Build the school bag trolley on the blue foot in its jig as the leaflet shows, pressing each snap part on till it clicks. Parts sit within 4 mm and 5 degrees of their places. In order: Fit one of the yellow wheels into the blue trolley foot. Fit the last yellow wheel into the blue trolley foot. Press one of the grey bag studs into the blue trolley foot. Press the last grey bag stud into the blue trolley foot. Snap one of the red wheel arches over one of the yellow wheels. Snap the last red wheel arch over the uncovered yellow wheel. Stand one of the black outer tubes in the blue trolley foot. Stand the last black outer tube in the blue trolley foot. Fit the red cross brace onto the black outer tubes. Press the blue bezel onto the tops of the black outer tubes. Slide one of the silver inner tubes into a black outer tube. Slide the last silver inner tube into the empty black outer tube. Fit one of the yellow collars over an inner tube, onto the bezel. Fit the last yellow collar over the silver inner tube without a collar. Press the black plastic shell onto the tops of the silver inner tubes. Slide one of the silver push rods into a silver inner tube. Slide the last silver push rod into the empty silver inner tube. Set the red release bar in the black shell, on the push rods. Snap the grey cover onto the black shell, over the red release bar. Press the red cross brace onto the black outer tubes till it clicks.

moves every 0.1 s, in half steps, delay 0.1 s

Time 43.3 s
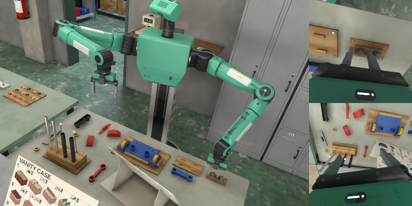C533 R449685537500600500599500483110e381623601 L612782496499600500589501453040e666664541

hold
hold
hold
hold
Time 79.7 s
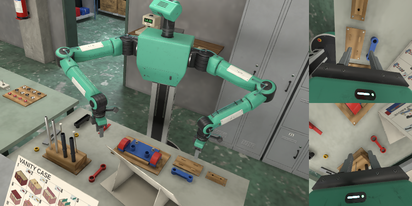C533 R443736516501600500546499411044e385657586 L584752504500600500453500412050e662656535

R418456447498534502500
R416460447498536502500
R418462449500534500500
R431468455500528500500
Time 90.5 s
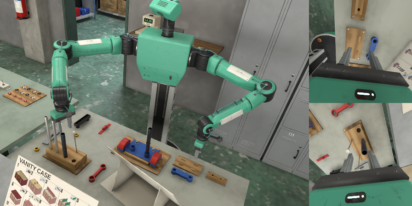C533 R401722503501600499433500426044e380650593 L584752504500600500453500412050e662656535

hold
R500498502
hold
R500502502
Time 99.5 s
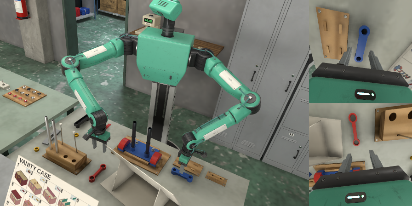C533 R447754500501600500408500540052e397665572 L566773495500600500453500412050e640667520

R486574443498506500500
R493566463498506500500
R500554482
R503528494498502500500
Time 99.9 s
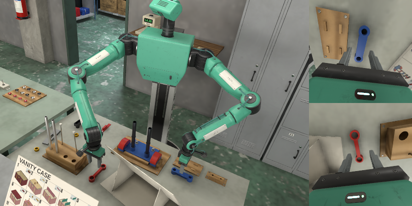C533 R443770488501600501411500545052e407675565 L566773495500600500453500412050e640667520

hold
R500498502 L500498502
Re507496493
hold
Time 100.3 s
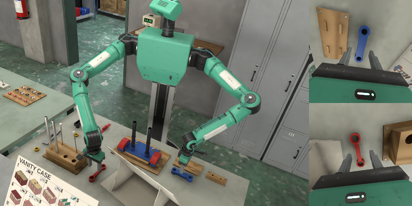C533 R443774487501600500411501546052e409678564 L566773495500600500453500412050e640667520

hold
R500498502
hold
R500512502
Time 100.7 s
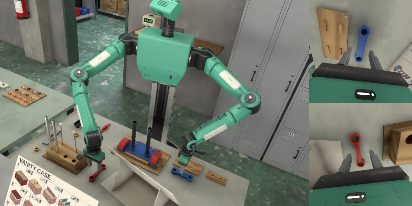C533 R443774487501600500411501546052e409677564 L566773495500600500453500412050e640667520

R500538502498502502500
R501552504
R501544504
R500526502
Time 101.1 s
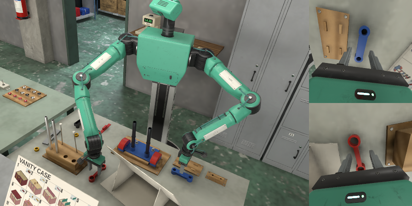C533 R443782487500600499411500546052e412681563 L566773495500600500453500412050e640667520

R500510502
hold
hold
R500498502500500500460
R498498502500500500460
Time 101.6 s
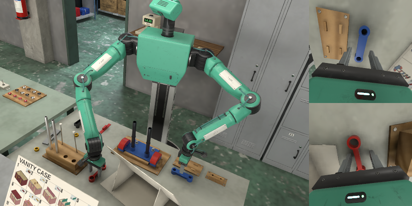C533 R443785487500600499411500546052e414683563 L566773495500600500453500412050e640667520

R500498502500500500460
R501498504500500500478
hold
R498498502
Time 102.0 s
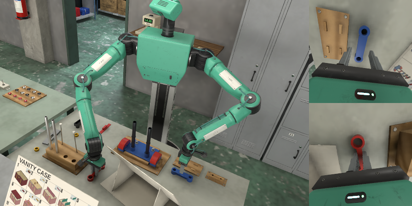C533 R443785487500600500411500546013e414683563 L566773495500600500453500412050e640667520

hold
hold
hold
R501462508500490500500
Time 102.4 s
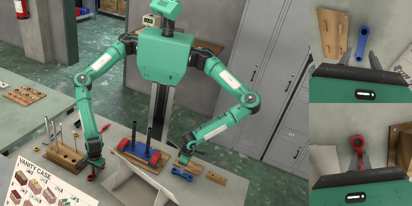C533 R443785487500600500411500546013e414683563 L566773495500600500453500412050e640667520

R500426516500480500500
R498408533500472500500
R501412552500466500500
R503414566500462500500
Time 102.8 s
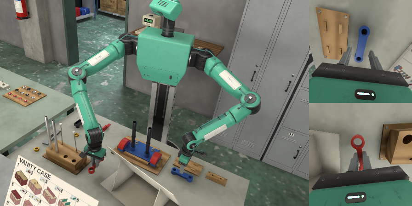C533 R443770492499600499405500531013e406675566 L566773495500600500453500412050e640667520

R510420573502464498500
R517424578502464500500
R523428578502464500500
R531430576502464500500e470454528
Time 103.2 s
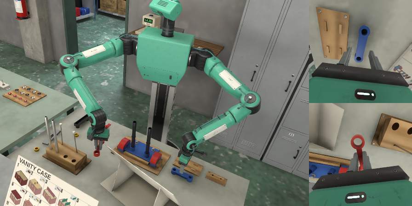C533 R446753508499600498400500503013e393664576 L566773495500600500453500412050e640667520

R539430575502462500500
R546430570502462500500
R551432566502464500500
R561432560502464500500
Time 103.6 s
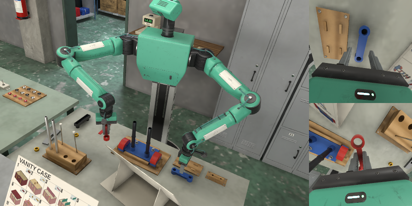C533 R455738523500600498403500475013e387655582 L566773495500600500453500412050e640667520

R568432553502464500500
R575434546502462500500
R580438537502464500500e534466457
R588442526500464500500
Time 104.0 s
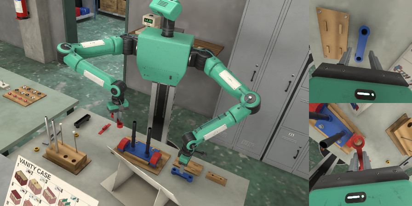C533 R470724534500600499414500449013e389648579 L566773495500600500453500412050e640667520

R591448518500464500500
R596456509502464500500
R599462498502464500500
R601480488500464498500e582490434
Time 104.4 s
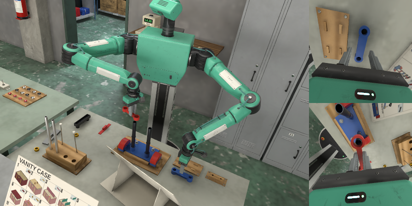C533 R490713537500600500431500428013e401642566 L566773495500600500453500412050e640666520

R596500481500464498500
R570522482500470500500
R539536487498478498500
R513526494498488498500
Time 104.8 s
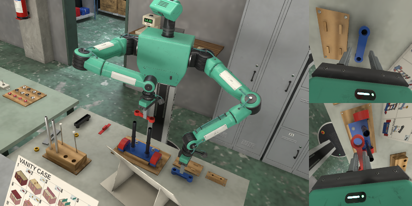C533 R509715533499600500451500413013e418642553 L566773495500600500453500412050e640667520

R500508502
hold
hold
R490506483
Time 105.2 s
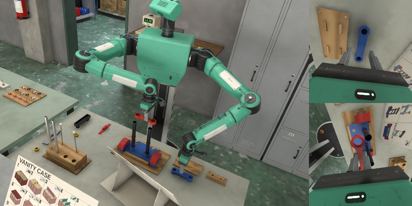C533 R510717532500600499454500411013e420644552 L566773495500600500453500412050e640667520

R479512469
R478514471
R485514482
R493514493
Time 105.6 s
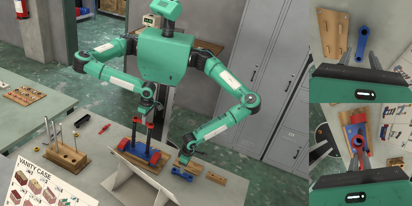C533 R506720526500600500453500412013e419646552 L566773495500600500453500412050e640667520

R498514500
hold
R498502502
hold
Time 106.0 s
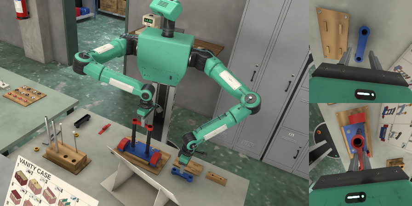C533 R506723526500600499453500411013e419648552 L566773495500600500453500412050e640667520

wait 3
R500522502 L498524500
R500548502 L498550498500502502500
R498562502 L498552500
R498566502 L498538502500500500460
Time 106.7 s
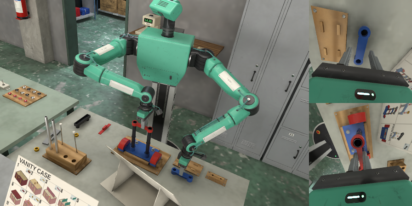C533 R506728526500600500454500411013e419651552 L566779494499600501452500412050e639670520

R499574504e508542499 L499520504500500500460
R499574504e510538499 L498504502500500500465
R498556502
R498534502
